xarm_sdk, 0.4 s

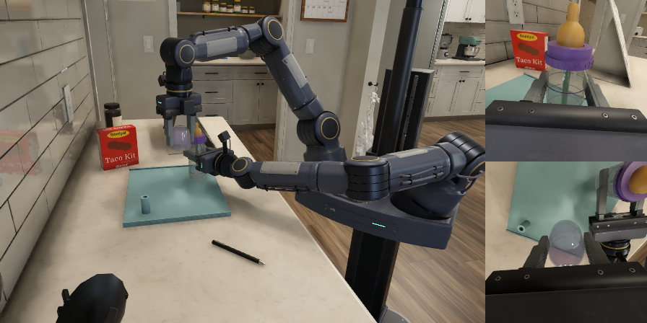R 471 -421 179, 1 -1 -100, -98 20 -1, 54. L 351 -481 97, -18 -98 0, -98 18 -1, 54. Base. Camera 1103 220 480, -76 -53 -38, -58 82 3
right.set_servo_cartesian([471.3, -421.5, 178.7, -179.4, -0.4, -101.7])
right.set_gripper_position(420)
left.set_servo_cartesian([351.5, -480.6, 96.6, -105.4, -89.7, -174.9])
left.set_gripper_position(416)
base.move(0.0, 0.0, 0.0)

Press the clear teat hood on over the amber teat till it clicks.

right.set_servo_cartesian([394.1, -452.9, 226.1, -179.7, -0.4, -101.8])
right.set_gripper_position(374)
left.set_servo_cartesian([351.6, -480.7, 96.7, -106.9, -89.7, -173.3])
left.set_gripper_position(340)
